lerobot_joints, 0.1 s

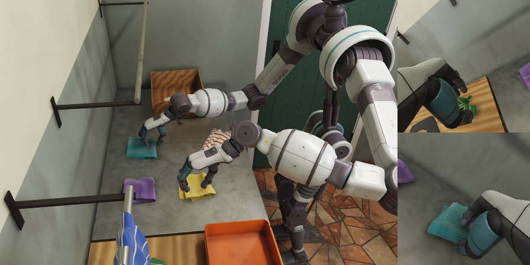R joints 31 11 -25 89 1 -65 27, 774 -99 847, 15 0 -99, 99 0 15, 38, tips 21 29 154, 30 87 154, 6 87 154. L joints 15 73 -12 124 34 -63 54, 604 445 1088, 24 5 -97, -95 -17 -25, 42, tips 21 -27 153, 30 -89 155, 6 -90 154. Torso joints 565. Base. Camera 663 1251 1913, -7 -79 -60, -100 10 -1
{"right_j1.pos": 31.4, "right_j2.pos": 11.4, "right_j3.pos": -24.5, "right_j4.pos": 89.2, "right_j5.pos": 0.6, "right_j6.pos": -64.5, "right_j7.pos": 26.6, "right_grip.pos": 32, "right_thumb_x.pos": 21.5, "right_thumb_y.pos": 28.7, "right_thumb_z.pos": 153.5, "right_index_x.pos": 29.8, "right_index_y.pos": 86.6, "right_index_z.pos": 154.2, "right_middle_x.pos": 5.8, "right_middle_y.pos": 87.0, "right_middle_z.pos": 154.2, "left_j1.pos": 15.1, "left_j2.pos": 72.9, "left_j3.pos": -11.7, "left_j4.pos": 124.3, "left_j5.pos": 34.0, "left_j6.pos": -62.6, "left_j7.pos": 54.4, "left_grip.pos": 36, "left_thumb_x.pos": 21.5, "left_thumb_y.pos": -26.5, "left_thumb_z.pos": 152.9, "left_index_x.pos": 30.0, "left_index_y.pos": -89.0, "left_index_z.pos": 154.7, "left_middle_x.pos": 6.0, "left_middle_y.pos": -89.6, "left_middle_z.pos": 154.3, "t1.pos": 565.2, "forward.pos": 0.0, "left.pos": 0.0, "turn_left.pos": 0.0}

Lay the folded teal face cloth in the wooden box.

{"right_j1.pos": 31.8, "right_j2.pos": 12.0, "right_j3.pos": -25.8, "right_j4.pos": 87.8, "right_j5.pos": 0.7, "right_j6.pos": -63.1, "right_j7.pos": 28.0, "right_grip.pos": 32, "right_thumb_x.pos": 21.5, "right_thumb_y.pos": 28.9, "right_thumb_z.pos": 153.8, "right_index_x.pos": 29.7, "right_index_y.pos": 86.3, "right_index_z.pos": 154.4, "right_middle_x.pos": 5.8, "right_middle_y.pos": 87.0, "right_middle_z.pos": 154.1, "left_j1.pos": 15.2, "left_j2.pos": 72.9, "left_j3.pos": -11.6, "left_j4.pos": 124.3, "left_j5.pos": 34.0, "left_j6.pos": -62.6, "left_j7.pos": 54.5, "left_grip.pos": 36, "left_thumb_x.pos": 21.4, "left_thumb_y.pos": -26.7, "left_thumb_z.pos": 152.9, "left_index_x.pos": 30.1, "left_index_y.pos": -88.9, "left_index_z.pos": 154.7, "left_middle_x.pos": 6.0, "left_middle_y.pos": -89.0, "left_middle_z.pos": 154.3, "t1.pos": 564.8, "forward.pos": 0.0, "left.pos": 0.0, "turn_left.pos": 0.0}
